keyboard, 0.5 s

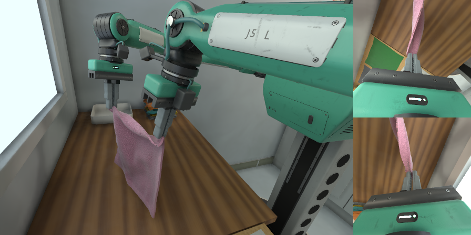R -179 185 472, -1 98 -19, -70 -14 -70, 5. L -21 184 326, -22 98 2, 73 15 67, 2. Base. Camera 1227, 3 41 91, 100 -8 0

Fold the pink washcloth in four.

R> r29 w18 k1 e6 z2 L> a15 r35 s2 k1 e1 x2
